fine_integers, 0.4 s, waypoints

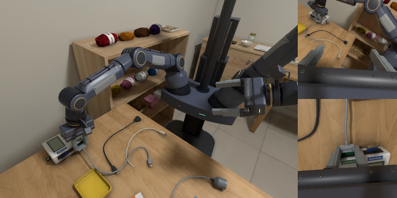R 702 -315 44, 10 -3 -99, 98 -19 11, 31. L 441 103 299, 5 -91 -41, -95 -16 26, 110. Camera 913 97 580, -71 -38 -60, -50 86 5
70230,-31514,4380,23537,19443,980,3140,44054,10266,29853,17107,-12065,8379,11000

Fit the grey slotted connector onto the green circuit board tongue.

70253,-31476,4388,23568,19461,1032,5240,44069,10388,29870,17093,-12076,8379,11000
